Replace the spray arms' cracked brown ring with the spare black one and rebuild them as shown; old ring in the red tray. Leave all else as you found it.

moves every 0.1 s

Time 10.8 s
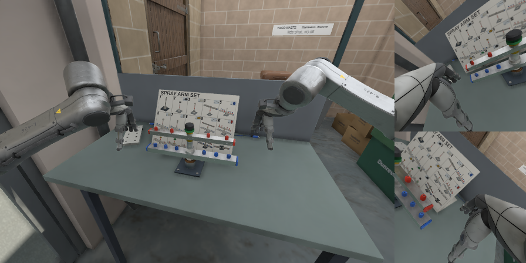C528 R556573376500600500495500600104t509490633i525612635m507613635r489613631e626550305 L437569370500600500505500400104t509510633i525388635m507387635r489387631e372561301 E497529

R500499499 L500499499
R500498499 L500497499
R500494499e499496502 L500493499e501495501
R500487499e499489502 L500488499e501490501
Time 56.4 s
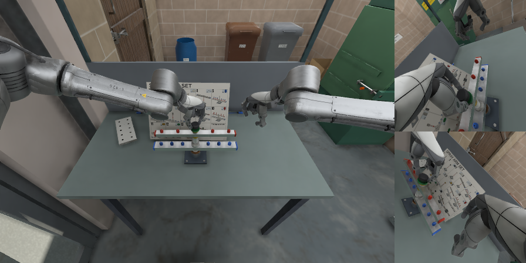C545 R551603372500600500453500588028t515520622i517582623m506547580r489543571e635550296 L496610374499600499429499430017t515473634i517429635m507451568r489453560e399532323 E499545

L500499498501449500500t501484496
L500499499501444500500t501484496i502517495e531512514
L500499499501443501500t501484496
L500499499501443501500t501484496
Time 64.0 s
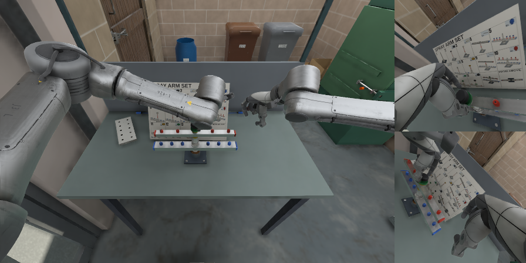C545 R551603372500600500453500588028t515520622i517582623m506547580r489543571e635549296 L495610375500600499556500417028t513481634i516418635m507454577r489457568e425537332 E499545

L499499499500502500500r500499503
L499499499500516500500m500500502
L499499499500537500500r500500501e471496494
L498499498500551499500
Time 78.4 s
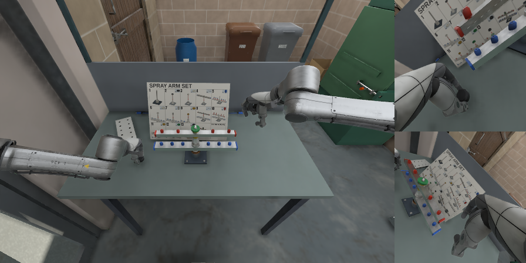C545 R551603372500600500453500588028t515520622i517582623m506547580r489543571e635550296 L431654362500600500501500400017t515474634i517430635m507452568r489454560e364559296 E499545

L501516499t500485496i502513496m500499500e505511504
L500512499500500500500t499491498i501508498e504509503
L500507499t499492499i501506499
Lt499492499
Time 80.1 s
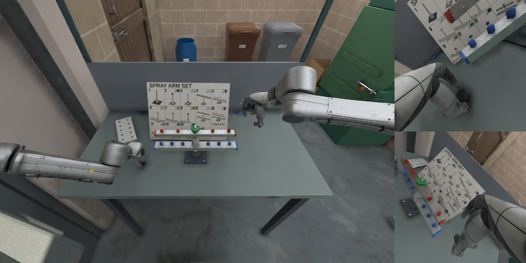C545 R549604373500600500457500590028t515520622i517582623m506547580r489543571e634551297 L431659362500600500501500400019t514475634i517428635m507452569r489454561e366563297 E499545

R478510501500513500500 Lt500501500
R474511502500515500500 Lt500501500i500499500
R473511502500516500500 Lt500501500i500499500
R473511502500516499500 Lt499504500i500496500
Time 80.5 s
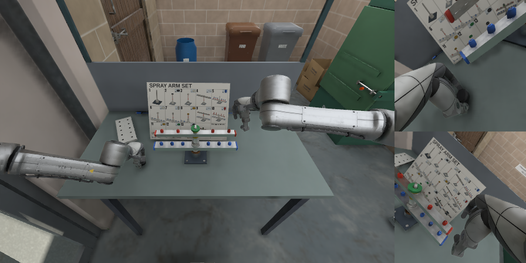C545 R539609374500600499478500598028t515520622i517582623m506547580r489543571e626559306 L431659362500600500501500400022t514477634i517426635m507452569r489454561e366563297 E499545

R473511502500516499500 Lt499506500i500492500m500501505r500502504
R476510501501515500500 L500496499t500504500m500501508r500501506
R482508500501511500500 L500489499t500501500i500495500m500501508r500501506
R489505499500507500500 L501479499t500499500m500500506r500501506
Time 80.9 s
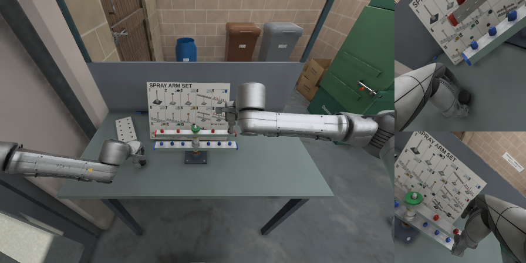C545 R530613374500600500497500600028t515520622i517582623m506547580r489543571e615566315 L431657362500600500501500400029t513481634i517418635m507453577r489455567e366561297 E499545

R495502499 L502467499
L501458499
L501451499e495466498
L500447499r500500501e497462496
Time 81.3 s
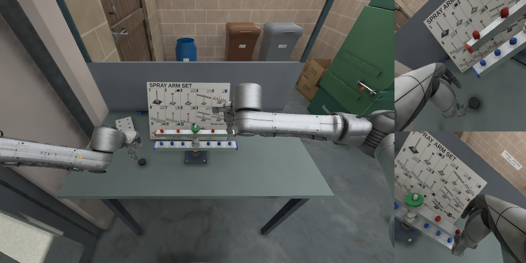C545 R529613375500600500499500600028t515520622i517582623m506547580r489543571e613567316 L431638362500600500501500400029t513481634i517418635m507453579r489456571e363550295 E499545

L501446498e496461494
L502446499
L505447501
L514453504i499501500
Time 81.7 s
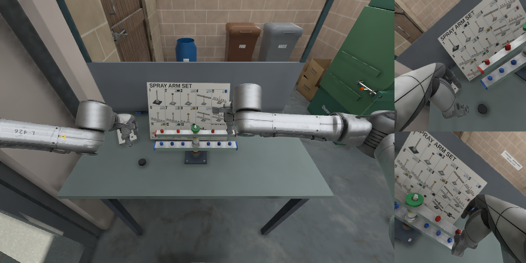C545 R529614375500600500499500600028t515520622i517582623m506547580r489543571e613567316 L433616363500600500501500400029t513481634i517418635m507453580r489456571e361536292 E499545

R501499499 L529464510e517480519
L541478515e527489532
L547492518e534499539
L547500517m499500501e537505539
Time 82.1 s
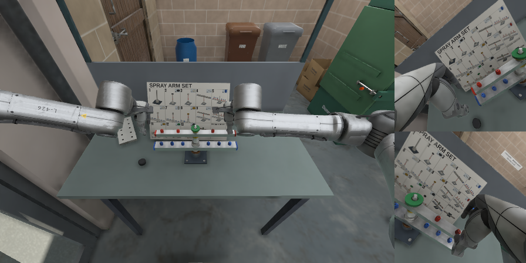C545 R529613375500600500499500600028t515520622i517582623m506547580r489543571e613567316 L449609369500600499500499400028t513481634i516418635m507453580r489456571e371530303 E499545

L542503515e533508533
L534502511e527507525
L523501507e520505517
L514501504e512502510
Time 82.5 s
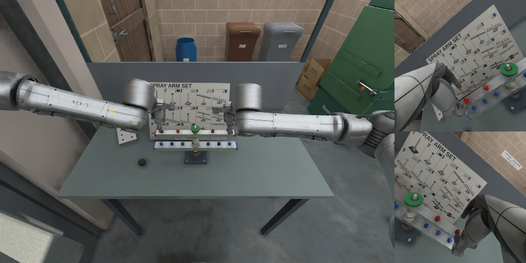C545 R529614374500600500499500600028t515520622i517582623m506547580r489543571e613567316 L462610374500600499500499400028t513481634i516418635m506453580r489456571e383532314 E499545

Le506503505
hold
hold
hold
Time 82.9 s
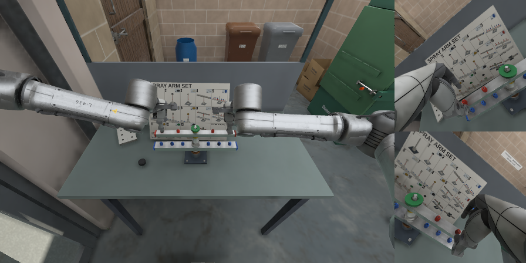C545 R529614374500600500499500600028t515520622i517582623m506547580r489543571e613567316 L463611375500600500501500400028t513481634i516418635m506453580r489456571e384533315 E499545

hold
hold
R502500499
hold
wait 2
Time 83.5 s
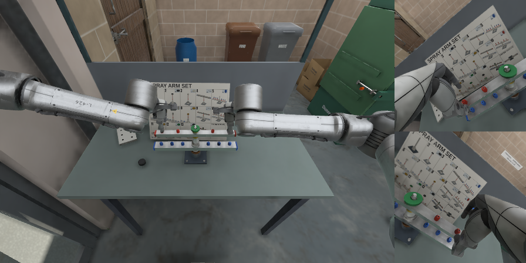C545 R529614374500600500499500600028t515520622i517582623m506547580r489543571e613567316 L463611375500600500500500400028t513481634i516418635m506453580r489456571e384533315 E499545

R500506499 L500506499
R500513499500501500500 L499513498
R500518500 L499518498
R500518500e498509499 L500518499
